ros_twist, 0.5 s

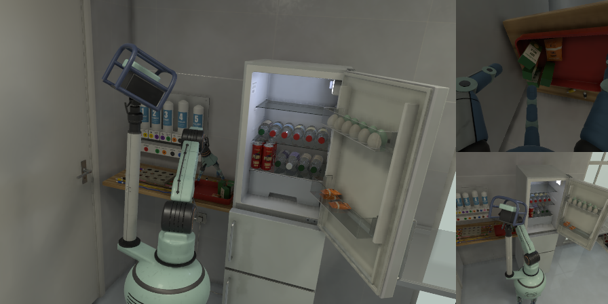R 641 264 176, 42 -26 -87, 41 91 -7, 106, tips 0 -62 146, 97 56 127, -7 4 147. Base. Camera -908 -760 925, 81 50 -31, 54 -84 7

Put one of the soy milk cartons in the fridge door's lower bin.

twist: {linear: {x: 0.072, y: -0.027, z: -0.085}, angular: {x: 0.01, y: 0.02, z: 0.05}}
gripper: {position: 0.106}
thumb: {thumb_x: 0.000, thumb_y: 0.000, thumb_z: 0.000}
index: {index_x: 0.000, index_y: 0.000, index_z: 0.000}
middle: {middle_x: 0.000, middle_y: 0.000, middle_z: 0.000}
cmd_vel: {linear: {x: 0.000, y: 0.000}, angular: {z: 0.000}}
